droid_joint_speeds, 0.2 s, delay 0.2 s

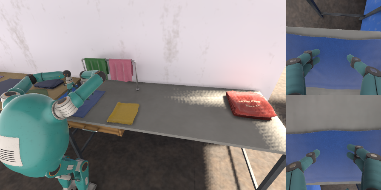R joints 119 47 -94 91 103 -75 -113, 525 -64 881, 0 1 -100, -100 1 0, 69, tips 0 -44 145, 12 42 146, -12 43 147. L joints 102 53 -72 95 -90 89 64, 524 119 879, -1 1 -100, 100 0 -1, 69, tips 0 44 145, 12 -43 147, -12 -43 147. Torso joints 414. Base. Camera -526 -918 1683, 80 24 -55, 25 -97 -6

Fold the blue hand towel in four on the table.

[-0.13, -0.09, -0.12, -0.06, -0.10, 0.18, -0.02, 0.45, 0.000, 0.000, 0.000, 0.000, 0.000, 0.000, 0.000, 0.000, 0.000, -0.15, -0.06, -0.09, -0.03, -0.16, -0.17, 0.01, 0.45, 0.000, 0.000, 0.000, 0.000, 0.000, 0.000, 0.000, 0.000, 0.000, 0.005, 0.000, 0.000, 0.00]
